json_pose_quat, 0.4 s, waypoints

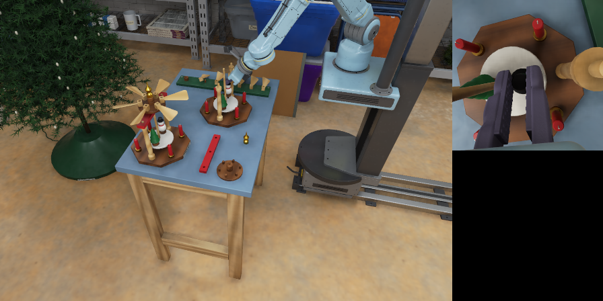R 553 367 894, 66 -6 -75, -8 -100 0, 13. Base. Camera 261 1422 1580, 20 -68 -71, -96 -27 -2
{"arm": {"position": [0.553, 0.367, 0.894], "rotation": [0.015, 0.933, -0.040, 0.357], "gripper": 0.013}, "base": [0.000, 0.000, 0.000]}

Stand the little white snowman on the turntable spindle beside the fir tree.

{"arm": {"position": [0.552, 0.367, 0.885], "gripper": 0.000}}
